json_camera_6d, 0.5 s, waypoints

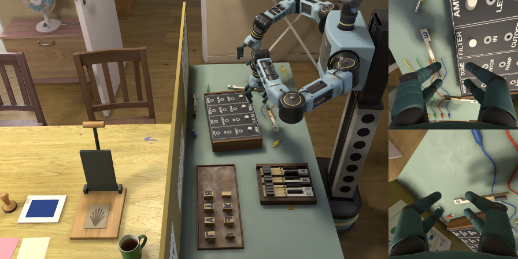R 264 -365 2075, -33 71 62, 78 58 -25, 42, tips 19 -29 131, 19 29 131, -19 29 131, -19 -29 131. L 287 -142 1813, 6 70 71, -100 -1 9, 42, tips 19 29 130, 19 -29 131, -19 -29 131, -19 29 131. Base. Camera 1264, -4 -74 -67
{"right": {"position": [0.264, -0.365, 2.075], "rotation": [0.539, -0.401, 0.740, 0.776, 0.578, -0.252], "gripper": 0.042, "thumb": [0.019, -0.029, 0.131], "index": [0.019, 0.029, 0.131], "middle": [-0.019, 0.029, 0.131], "ring": [-0.019, -0.029, 0.131]}, "left": {"position": [0.287, -0.142, 1.813], "rotation": [-0.071, 0.711, -0.700, -0.996, -0.011, 0.091], "gripper": 0.042, "thumb": [0.019, 0.029, 0.130], "index": [0.019, -0.029, 0.131], "middle": [-0.019, -0.029, 0.131], "ring": [-0.019, 0.029, 0.131]}, "base": [0.000, 0.000, 0.000]}

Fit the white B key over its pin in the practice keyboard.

{"right": {"position": [0.322, -0.453, 2.167], "rotation": [0.546, -0.477, 0.689, 0.751, 0.643, -0.151], "gripper": 0.042, "thumb": [0.019, -0.029, 0.131], "index": [0.019, 0.030, 0.131], "middle": [-0.019, 0.029, 0.131], "ring": [-0.019, -0.029, 0.131]}, "left": {"position": [0.313, -0.231, 1.908], "rotation": [-0.126, 0.840, -0.527, -0.988, -0.062, 0.139], "gripper": 0.042, "thumb": [0.019, 0.029, 0.130], "index": [0.019, -0.029, 0.131], "middle": [-0.019, -0.030, 0.131], "ring": [-0.019, 0.029, 0.131]}, "base": [0.000, 0.000, 0.000]}
